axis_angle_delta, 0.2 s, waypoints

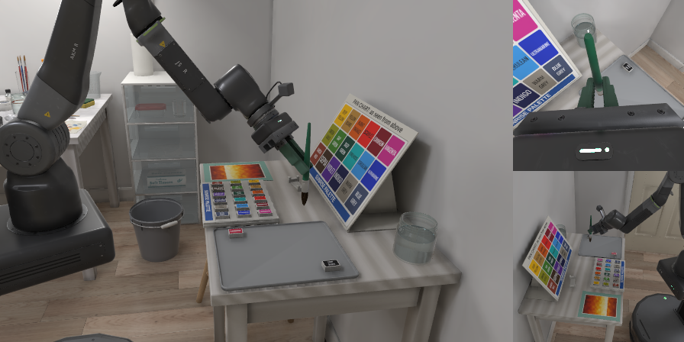R 532 -328 970, 36 -64 -68, -87 -49 -1, 13. Base. Camera 2 -936 1292, 51 77 -39, 83 -55 2

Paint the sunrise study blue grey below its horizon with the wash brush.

position: -3.3 4.1 -0.9; rotation: 0.30 0.16 -0.94 0.5; gripper: 0.7
base: 0.0 0.0 0.0
